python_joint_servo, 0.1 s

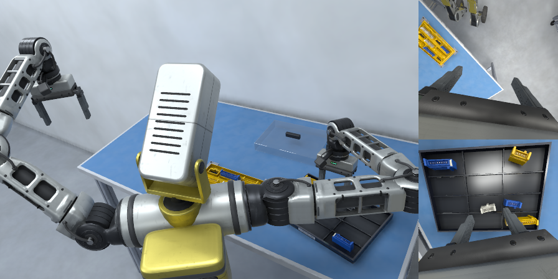R joints 85 99 -88 117 -82 93 -123, 277 -423 75, -14 11 -98, 63 78 1, 65. L joints 170 42 -139 79 -43 115 -158, 347 328 439, 0 0 -100, 0 100 0, 110. Torso joints 385. Base. Camera -566 -153 927, 82 8 -57, -2 -99 -17
right.servo_j([1.492, 1.720, -1.531, 2.044, -1.425, 1.624, -2.141])
right.gripper.move(0.065)
left.servo_j([2.959, 0.735, -2.431, 1.375, -0.754, 2.013, -2.749])
left.gripper.move(0.110)
torso.move(0.385)
base.move(0.000, 0.000, 0.000)

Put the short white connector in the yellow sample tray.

right.gripper.move(0.044)
